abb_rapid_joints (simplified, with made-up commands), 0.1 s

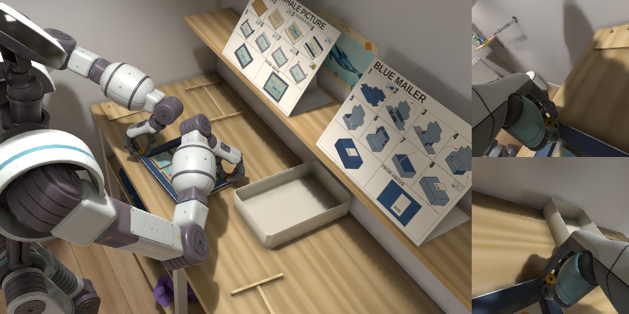R joints 48 3 -59 86 -5 -106 89, 658 112 54, 0 -1 -100, 79 -61 0, 14, tips 21 41 152, 34 76 154, 9 76 154. L joints 64 60 -83 110 75 -108 -161, 430 376 55, 0 0 -100, 83 -56 0, 15, tips 21 -40 153, 34 -74 155, 9 -75 154. Torso joints 548. Base. Camera -26 -972 1342, 40 61 -68, 86 -51 5
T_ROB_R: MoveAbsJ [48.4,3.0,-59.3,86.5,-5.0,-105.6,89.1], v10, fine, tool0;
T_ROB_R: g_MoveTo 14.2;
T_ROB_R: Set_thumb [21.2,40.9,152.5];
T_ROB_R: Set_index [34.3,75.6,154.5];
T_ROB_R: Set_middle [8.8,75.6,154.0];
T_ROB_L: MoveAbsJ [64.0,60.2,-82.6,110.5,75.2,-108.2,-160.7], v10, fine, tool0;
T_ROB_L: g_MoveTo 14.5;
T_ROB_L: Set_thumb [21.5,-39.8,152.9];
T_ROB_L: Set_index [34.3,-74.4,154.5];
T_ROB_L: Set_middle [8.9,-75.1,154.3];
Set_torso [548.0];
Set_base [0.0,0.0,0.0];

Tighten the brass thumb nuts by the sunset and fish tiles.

T_ROB_R: MoveAbsJ [48.4,3.0,-59.2,86.6,-5.0,-105.7,89.1], v10, fine, tool0;
T_ROB_R: g_MoveTo 17.4;
T_ROB_R: Set_thumb [21.3,39.1,152.6];
T_ROB_R: Set_index [35.0,77.0,154.4];
T_ROB_R: Set_middle [8.8,76.6,154.0];
T_ROB_L: g_MoveTo 17.3;
T_ROB_L: Set_thumb [21.6,-38.3,152.0];
T_ROB_L: Set_index [34.5,-76.5,154.4];
T_ROB_L: Set_middle [8.7,-77.1,154.3];
Set_base [0.0,-0.2,0.0];
